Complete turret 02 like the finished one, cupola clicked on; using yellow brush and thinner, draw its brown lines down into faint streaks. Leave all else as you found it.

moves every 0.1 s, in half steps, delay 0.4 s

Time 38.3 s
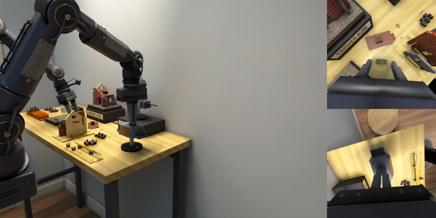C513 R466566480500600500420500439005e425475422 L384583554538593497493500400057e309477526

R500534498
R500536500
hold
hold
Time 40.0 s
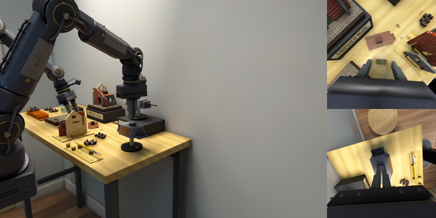C513 R466563480500600500420500439005e424474421 L384583554538593497493500400057e309477526

R498500498
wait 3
L506508497
L515516496500502500500
L512530498
L504538499
L498540498
L498528500
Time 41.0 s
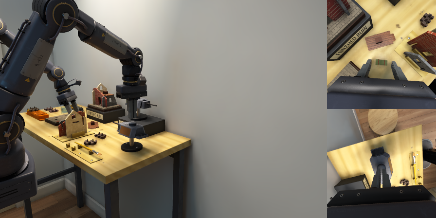C513 R466563480500600500420500439005e424474421 L385584553538593497493500400057e310478526

L498516500
hold
L498500498
L498500498500500500477
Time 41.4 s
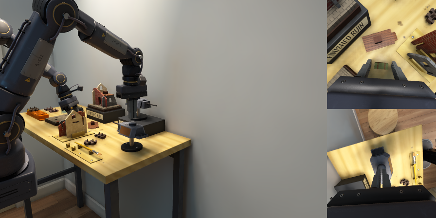C513 R466563480500600500420500439005e424474421 L386591553537593497493500400057e314481530

hold
hold
hold
hold
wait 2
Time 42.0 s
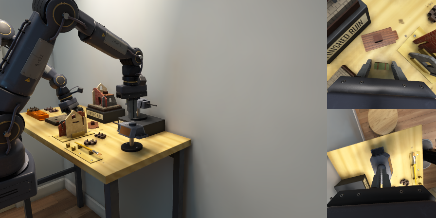C513 R466563480500600500420500439005e424474421 L386593553537593497493500400057e314482532

hold
hold
hold
L500498498
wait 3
R504494488502502500540 L500486498
R509488475502504500540 L503470494
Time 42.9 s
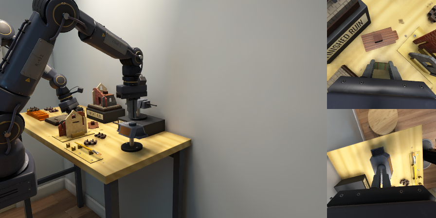C513 R466563480500600500420500439005e424474421 L386593553537593497493500400038e314482532

R518480454506506503540 L512442483500504500500
R524472437507508505540 L523422475500508500500
R532464421509512505540 L532406468500512500500
R535462414509514505540 L537398464500512500500
R536460408509516505540 L539394463500512500500
